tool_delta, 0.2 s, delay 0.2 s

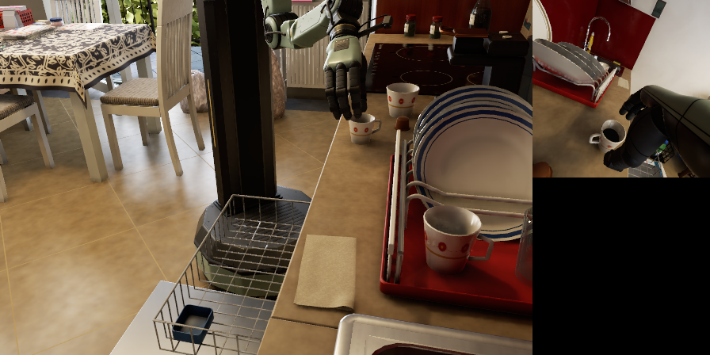R 188 379 999, 16 94 -30, -36 -23 -91, 81, tips 20 6 149, 27 107 150, 5 106 150, -16 107 145. Camera 1354, -2 48 88, 100 5 0

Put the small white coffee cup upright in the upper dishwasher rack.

R500500529500500500499t500501500i500499500m500501500r500500500
